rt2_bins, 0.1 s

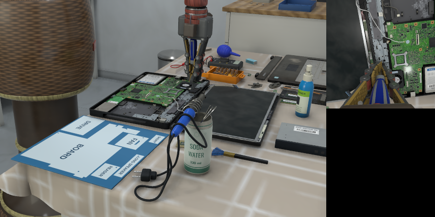R 536 -272 75, -1 1 -100, -87 49 1, 11. Base. Camera 416 -1443 457, 2 92 -39, 100 -2 1

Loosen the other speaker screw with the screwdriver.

0 128 128 127 128 128 128 252 128 128 128
